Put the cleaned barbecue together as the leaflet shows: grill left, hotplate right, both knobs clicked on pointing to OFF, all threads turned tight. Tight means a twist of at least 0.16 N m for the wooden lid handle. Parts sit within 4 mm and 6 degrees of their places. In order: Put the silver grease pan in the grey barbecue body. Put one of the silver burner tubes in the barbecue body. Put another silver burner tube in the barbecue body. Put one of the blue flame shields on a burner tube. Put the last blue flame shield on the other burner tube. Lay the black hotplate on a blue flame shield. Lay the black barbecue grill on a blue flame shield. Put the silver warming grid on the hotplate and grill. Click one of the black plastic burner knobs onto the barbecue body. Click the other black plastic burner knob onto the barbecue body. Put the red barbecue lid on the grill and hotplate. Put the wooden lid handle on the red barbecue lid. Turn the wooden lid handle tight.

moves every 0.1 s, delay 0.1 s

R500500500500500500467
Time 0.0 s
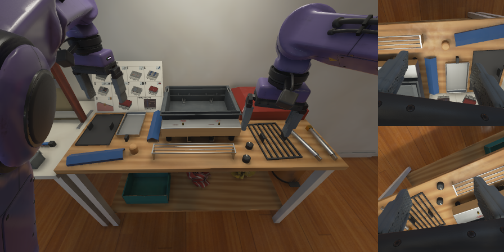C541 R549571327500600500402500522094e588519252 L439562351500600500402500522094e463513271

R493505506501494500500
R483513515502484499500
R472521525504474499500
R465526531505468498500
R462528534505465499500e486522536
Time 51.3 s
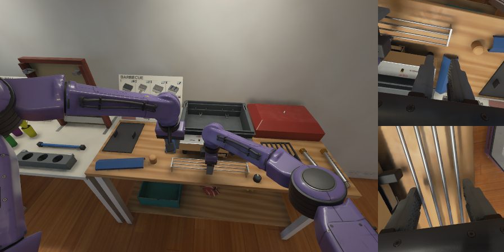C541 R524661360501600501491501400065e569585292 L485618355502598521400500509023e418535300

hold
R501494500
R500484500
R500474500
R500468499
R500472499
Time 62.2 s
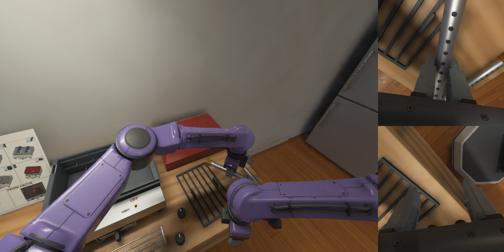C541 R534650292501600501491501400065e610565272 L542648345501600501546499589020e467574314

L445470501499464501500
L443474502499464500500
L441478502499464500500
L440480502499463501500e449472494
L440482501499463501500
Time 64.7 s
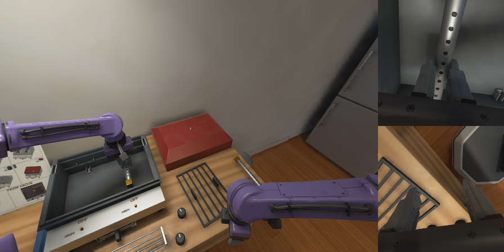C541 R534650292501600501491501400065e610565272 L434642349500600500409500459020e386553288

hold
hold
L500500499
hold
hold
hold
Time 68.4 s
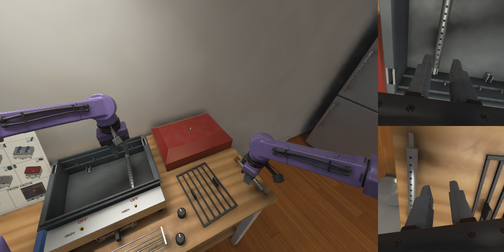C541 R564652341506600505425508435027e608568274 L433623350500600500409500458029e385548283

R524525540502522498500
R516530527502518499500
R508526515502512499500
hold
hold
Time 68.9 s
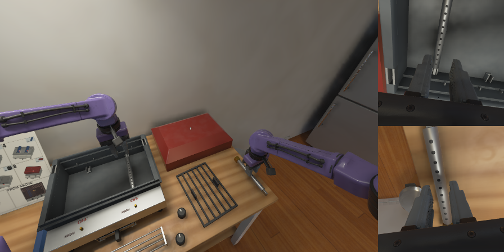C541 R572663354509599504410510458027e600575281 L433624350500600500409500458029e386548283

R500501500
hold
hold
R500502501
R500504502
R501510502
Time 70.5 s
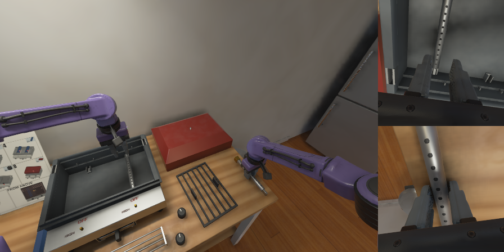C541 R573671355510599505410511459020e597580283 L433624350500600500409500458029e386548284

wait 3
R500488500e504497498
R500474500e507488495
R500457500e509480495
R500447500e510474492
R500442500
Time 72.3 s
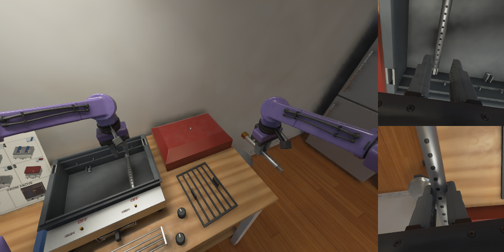C541 R573627355510599504410511459020e602559277 L433623350500600500409500458029e386548284

B500500501
B500500506
B501500515
B501500527
B500500538
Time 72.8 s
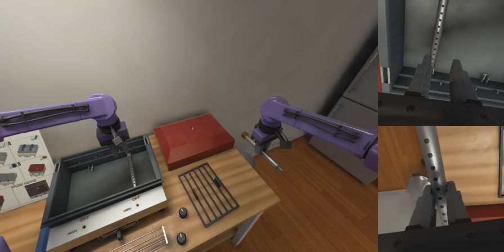C541 R573627355510599505410511459020e602559276 L433623350500600500409500458029e386548285

R498499501 L498500499 B500500548
B500500556
R498499500 B501500564
L499500499 B501500570
B501500576
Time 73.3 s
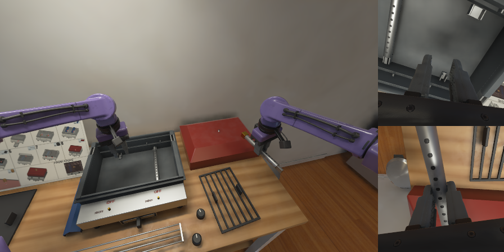C541 R572627355510599504410511459020e603559275 L433623350500600500409500458029e387548286

R499499500500499500500 B500500580
L499500499500499500500 B501500582
B501500582
B501500582
B501500579
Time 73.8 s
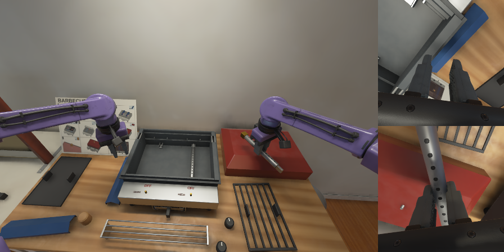C541 R572627355510599504410511458020e603559274 L433624349500600500410500457029e387548287

B501500574
B501500569
B501499563
B501499555
B501499545
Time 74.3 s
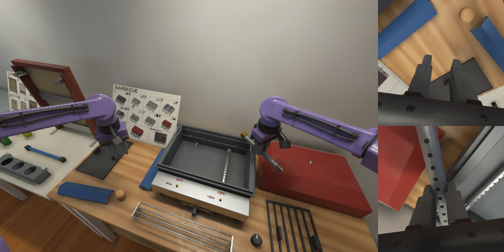C541 R572627355510599504410511458020e602559275 L433624349500600500410500457029e387548285

R501499499 B501499535
R502499499 L502499500 B501499524
B501499513
R502500499500501501500 L502499501500501500500
R502500499
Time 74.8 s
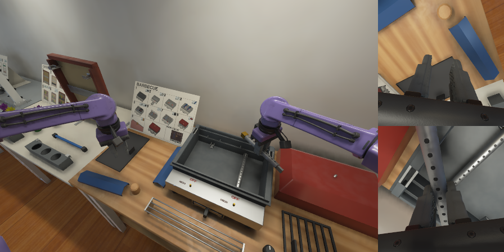C541 R573627355510599504410511458020e602559277 L433623350500600500410500457029e386548283

L501500500
hold
hold
hold
hold
R490499503500488500500 B500500500
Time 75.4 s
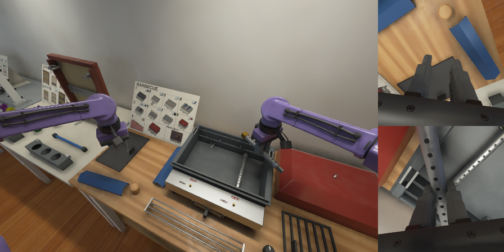C541 R573627355509600504409510459020e602559277 L433624350500600500409500458029e386548284

R479499505500476500500
R470498507500466500500
R467498508501464500500e490508509
R467498508501463500500e489511511
R467499508501464500500
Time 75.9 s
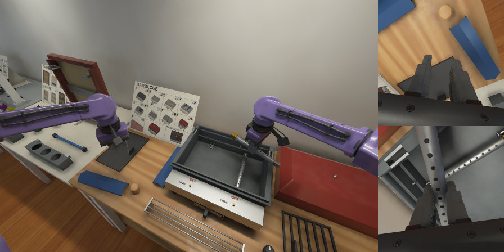C541 R565627357507600507428510432020e599560279 L433624350500600500409500458029e386548283

R468499508500464500500
R468498508500464500500
R467498508500463500500
R467498508501463500500e484511510
R467499507501463500500e484514510
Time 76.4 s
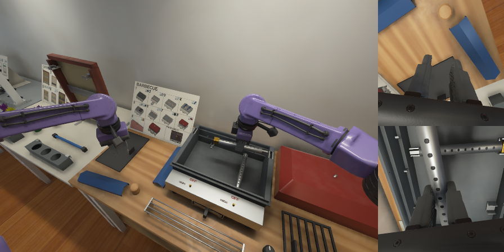C541 R551626361503600509473510404020e592564284 L433624350500600500409500458029e386548283

R468499507501464500500
R468500507500464500500
R468501507500463501500
R467502507500463501500
R468503507501463501500
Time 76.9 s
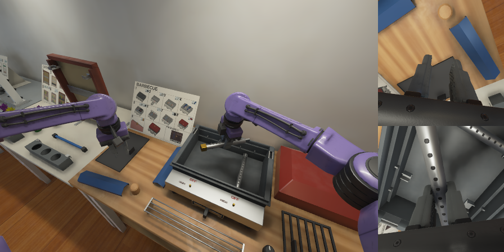C541 R537627364498600509527510404020e584569288 L433624350500600500409500458029e386548284

R468506506501464500500e473514508
R469509506501464500500e472517507
R472514505501464500500
R476518505501464500500
R484527503501470500500
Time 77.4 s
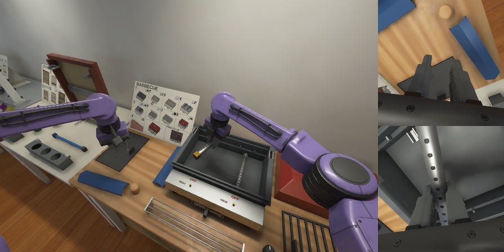C541 R524629367493599507572510432020e572575292 L433623350500600500409500458029e386548283

R491534502500477500500
R496538501500487500500
R499536500
R500525499
R500512499
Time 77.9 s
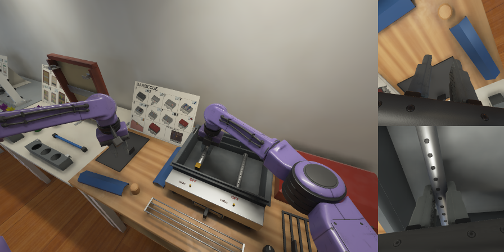C541 R519643368491600504590510457020e565582292 L433624350500600500409500458029e386548283

hold
hold
hold
R500500499501500501500
R500501499501500502500
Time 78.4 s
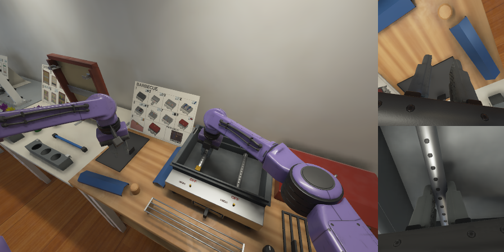C541 R519647368491599505590510458020e565584292 L433624350500600500409500458029e386548284

R500506499e505507499
R500512499
R500517499
R500519499
R500518500
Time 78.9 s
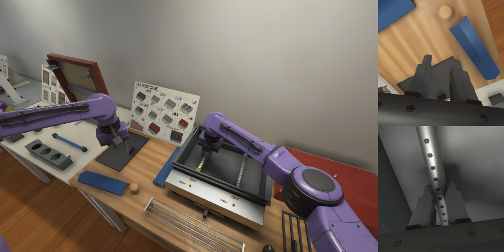C541 R519651367489599505590512458020e567586292 L433623350500600500409500458029e386548283

R500517500
R500512500
hold
hold
hold
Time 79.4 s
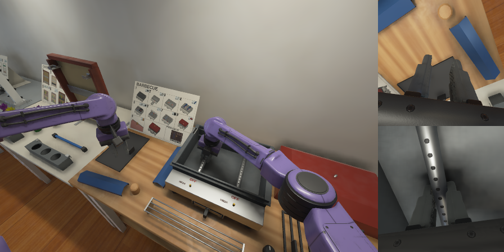C541 R519656367489599505590512458020e565589292 L433623350500600500409500458029e386548283

hold
R500501500500500500510
R500501500500500500509
hold
hold
R500497499 L503500501500501500540
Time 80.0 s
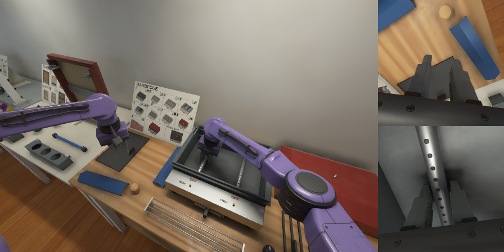C541 R519657367489599505590512458029e565589292 L433623350500600500409500458029e386548284

R502484499 L515500507503508500540
R505469498 L530501515505517501528
R511456495e524482499 L545501522508525501500
R520452490 L555502526509530500500
R534457482 L561503528511533499500e530499530
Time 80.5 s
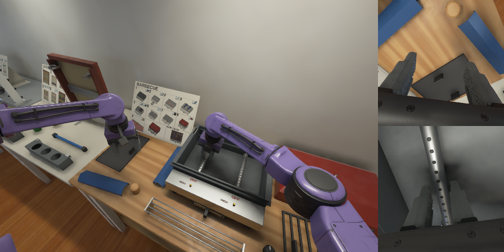C541 R521649367489599505590512458029e569585292 L441624354500600504404501472072e391546289

R546465474 L562505528511535498500e530505530
R555474468 L562511528511535497500e528511529
R560479465 L558519526510534496500
R562484464 L545532520509529495500
R562486464 L530542513507523495500
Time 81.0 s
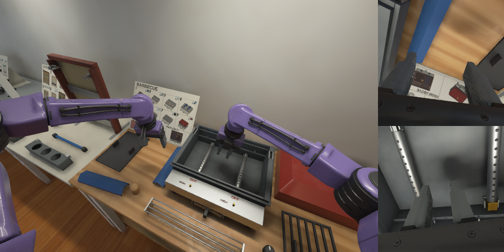C541 R539634357489599506590513458029e594578285 L466627366507598517402503521072e404548302

R561488464e552496459 L516547506505515496500
R561488464e547498457 L507548501
R562491464e543499454 L503548499
R563494464e539501452 L502547499
R563499464 L502545499
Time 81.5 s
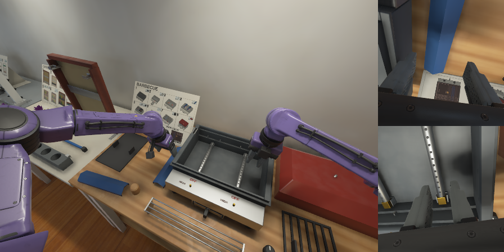C541 R565628342489599506590513458029e616576267 L475646369516597521410505542072e409557308

R562506464 L502539499e508518509
R558519466 L501527499
R552532470
R539543478 L500504500
R525547486
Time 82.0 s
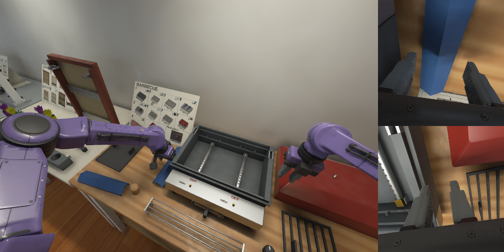C541 R590633327489599506590513458029e628578247 L475661368516596521410506542072e411563312

R512535493
hold
R501505499
hold
hold
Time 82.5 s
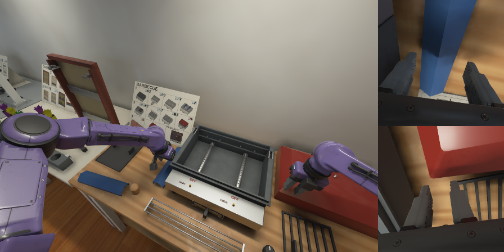C541 R596646324489599505590512458029e630582242 L475661368516596521410506542072e411563311

hold
hold
L500509500
L501517500
L501524500500500501500
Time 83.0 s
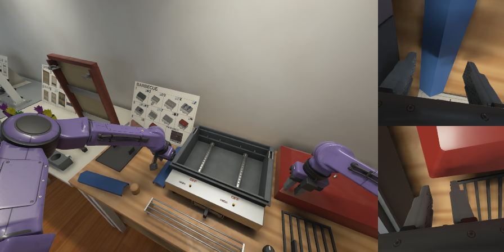C541 R596646324489599505590512458029e630582242 L475662368516596521410506542072e412564312

L501522500
L500515500
hold
L500502500
hold
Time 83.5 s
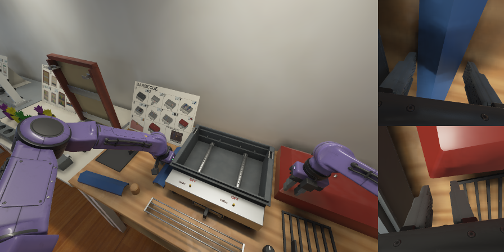C541 R596646324489599505590512458029e630582242 L476669368515597521409505542072e415567314

L500500500500500500460
L500500500500500500460
L500500500500500500460
L500500500500500500490
L500500500500500500490
L500500500500500500490
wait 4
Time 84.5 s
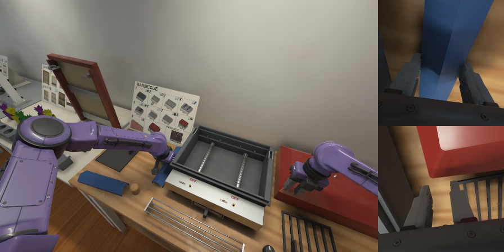C541 R596646324489599505590512458029e630582242 L476669368515597521410505542058e415567314

L500485500
L499470500e489488493
L499456501
L499452500
L499451500
L499451500e489480489
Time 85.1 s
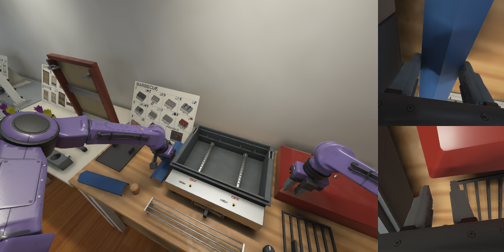C541 R596645324489599505590512458029e630582242 L475658368515597521409505542058e411562311

L499451500e489482489
L501450500e492483490
L510450498
L523450495
L540458491501500501500
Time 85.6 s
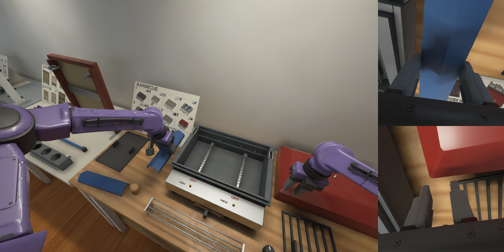C541 R596646324489599505590512458029e630582242 L476637368515597521409505542058e408554306

L554469487e536479506
L563480485e545485510
L566487484e549489511
L567492484501500501500e553492509
L567495484e555494507
